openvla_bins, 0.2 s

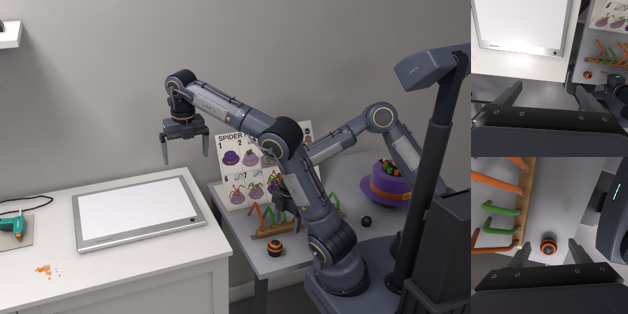R 175 226 1502, 1 87 50, 66 37 -66, 76. L -147 -3 1308, 0 87 49, 93 -19 33, 110. Base. Camera 1048, 0 -87 -50

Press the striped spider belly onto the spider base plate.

106 147 122 127 116 121 177 128 128 128 128 128 128 255 128 128 128
